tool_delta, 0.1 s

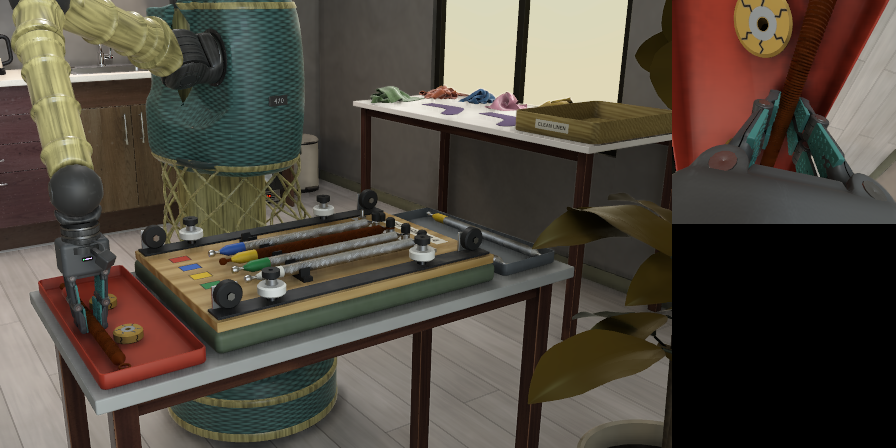R -437 531 1183, 0 100 0, -84 0 -54, 21. Base. Camera 556, 0 29 96, 100 1 0

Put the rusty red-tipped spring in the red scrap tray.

R500501501500500500510 B500500500
